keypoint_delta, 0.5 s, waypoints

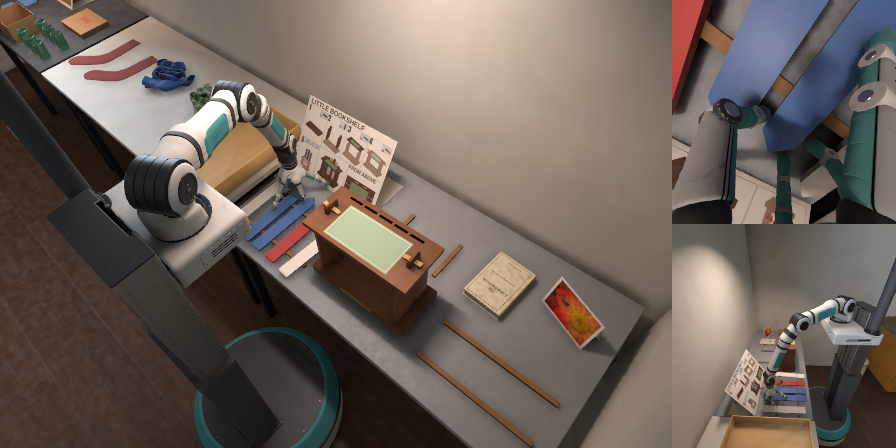R -273 1346 1184, 2 100 -2, -47 3 88, 61, tips 0 -39 146, 113 -37 129, 23 31 147, -23 30 147, -113 -37 129. Base. Camera 1365, -7 79 60, 100 9 0

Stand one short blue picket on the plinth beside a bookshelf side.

R506500496485501529515499471t500512500i501500500m493490500r508491500l500500500 B500499500
